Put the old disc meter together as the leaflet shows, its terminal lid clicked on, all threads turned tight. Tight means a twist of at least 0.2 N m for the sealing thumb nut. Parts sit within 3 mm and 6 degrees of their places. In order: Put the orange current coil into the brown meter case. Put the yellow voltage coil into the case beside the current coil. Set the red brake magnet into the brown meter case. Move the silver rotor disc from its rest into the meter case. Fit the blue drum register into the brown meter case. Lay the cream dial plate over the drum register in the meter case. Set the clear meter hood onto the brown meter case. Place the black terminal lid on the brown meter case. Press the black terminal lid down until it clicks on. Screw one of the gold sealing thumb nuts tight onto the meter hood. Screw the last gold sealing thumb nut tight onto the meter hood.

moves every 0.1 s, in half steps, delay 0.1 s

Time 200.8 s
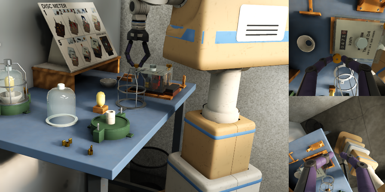C517 R581537592500600500568500426015t500484646i500515647e630448603 L500563579500600500589500454019t500518646i500483646e480460538

L500496496500554500500
L500496496500522500500
hold
hold
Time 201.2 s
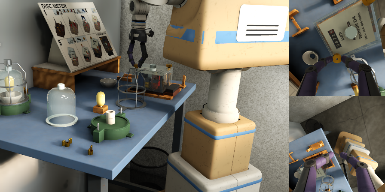C517 R581537592500600500568500426015t500484646i500515647e630448603 L500563579500600500569500428019t500518646i500483646e481459538

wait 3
L502496496
hold
hold
Lt500495498i500508497
Lt500501500i500501500
Lt500502500i500498500
L500496498500494500500t500504500i500497500
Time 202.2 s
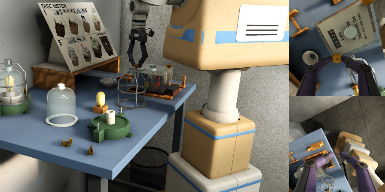C517 R581537592500600500568500426015t500484646i500515647e630448603 L500563579500600500569500428021t500519646i500482647e481458538

L500496498500466500500t500505500i500495499
L500498498500434500500i500495499
L500498498500404500500i500497500
L500498498502388500500
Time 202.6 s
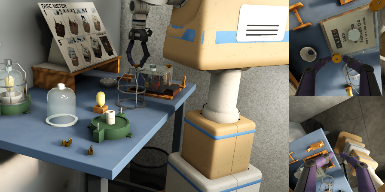C517 R581537591500600500568500426015t500484646i500515647e630448603 L500563579500600500584500445031t500524646i500477646e480460538

L500498498502380500500
L500498496500378500500
L500498496500380500500
L502498496500380500500
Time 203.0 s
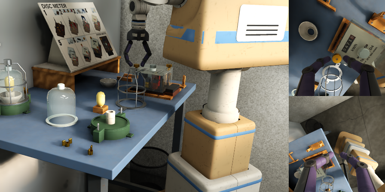C517 R581537592500600500568500426015t500484646i500515647e630448603 L500563579500600500597500523033t500525646i500476646e476465538

L500496498500378500500e494520502
L500498498500378500500
L500498498500378500500
L500498496500380500500
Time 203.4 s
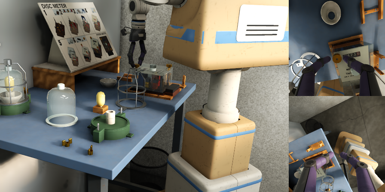C517 R581537592500600500568500426015t500484646i500515647e630448603 L500563579500600500546500589033t500525646i500476646e473469538

L500498496500378500500e498514502
L502498498500378500500e504504504
L502498498500378500500e506500504
L502496498500380500500
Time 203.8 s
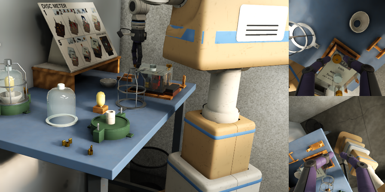C517 R581537592500600500568500426015t500484646i500515647e630448603 L500563579500600500463500593033t500525646i500476646e472472537

L500496496500380500500e506500504
L500498496500378500500
L500498498500378500500e506498504
L500498498500378500500
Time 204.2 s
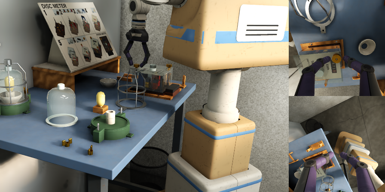C517 R581537592500600500568500426015t500484646i500515647e630448603 L500563579500600500406500534033t500525646i500476646e472472538

L500496498500378500500e504496502
L500498496500376500500e500500500
L502496498500378500500e504496502
L502498496500380500500e502502502
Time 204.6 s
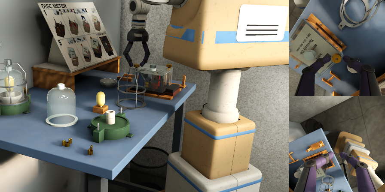C517 R581537592500600500568500426015t500484646i500515647e630448603 L500563579500600500413500451033t500525646i500476646e472472538

L500498496500380500500e500500500
L500498496502380500500t500496500i500505500
L500498498502392500500e500510502
L500498498500412500500t500496500i500505500e502500502
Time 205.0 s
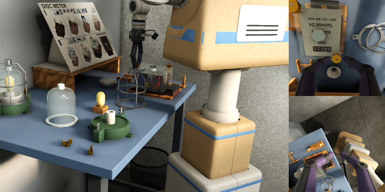C517 R581537592500600500568500426015t500484646i500515647e630448603 L500563579500600500490500401028t500523646i500478647e472473538

L500496498500450500500t500496500i500505500
L502496498500480500500t500499500i500502499
Lt500496499i500507498
L500498496500504500500t500492497i500513495
